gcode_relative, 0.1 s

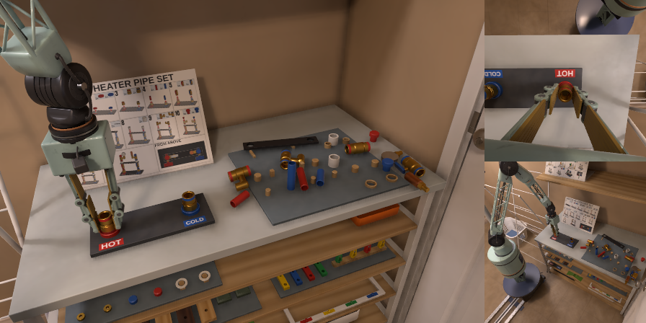R 570 75 56, -1 0 -100, -57 82 0, 37. Base. Camera 137 -496 623, 75 35 -55, 40 -92 -4

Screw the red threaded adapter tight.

G91 G1 X-0.5 Y-0.7 Z-0.1 A-0.1 B0.1 C-8.6 S30.4
